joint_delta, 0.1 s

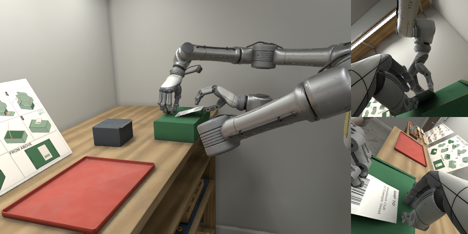R joints 84 32 -64 60 113 -70 -49, 761 -37 940, 0 2 -100, 2 100 2, 18, tips 16 35 133, 25 70 135, 6 68 135, -11 70 131. L joints 64 10 -82 94 -33 -115 97, 642 -68 969, 83 23 -50, -45 -23 -86, 20, tips 15 -30 134, 25 -67 135, 6 -66 135, -11 -67 131. Torso joints 634. Base. Camera 87 921 1226, 55 -79 -26, -83 -56 -4

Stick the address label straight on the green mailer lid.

R494496500492500500491512t498490502i500500500m500503501r500500500 L499500500496501503502499t500499500i500500500m500501500r500501500 B500500500
